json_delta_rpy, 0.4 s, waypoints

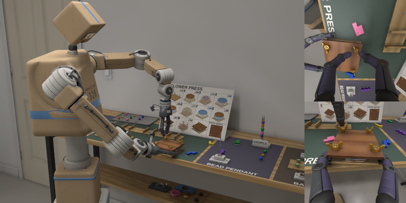R 405 134 24, 54 75 -38, 81 -58 0, 126, tips 0 -75 146, 0 74 147. L 424 234 83, 0 0 -100, 46 89 0, 18, tips 0 17 146, 0 -17 147. Base. Camera 336 -1414 692, 1 97 -26, 100 -1 -1

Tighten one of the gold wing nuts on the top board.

{"right": {"position": {"x": 0.6, "y": -0.6, "z": -13.3}, "rotation": {"roll": 0.0, "pitch": -0.1, "yaw": -0.6}, "thumb": {"thumb_x": 0.0, "thumb_y": 0.2, "thumb_z": 0.1}, "index": {"index_x": 0.0, "index_y": -1.8, "index_z": 0.3}}, "left": {"position": {"x": 0.1, "y": 0.2, "z": -0.1}, "rotation": {"roll": 0.2, "pitch": 0.1, "yaw": -0.1}, "thumb": {"thumb_x": 0.0, "thumb_y": 0.1, "thumb_z": 0.0}, "index": {"index_x": 0.0, "index_y": 0.3, "index_z": -0.8}}, "base": {"forward": 0.4, "left": 0.4, "turn_left": 0.0}}
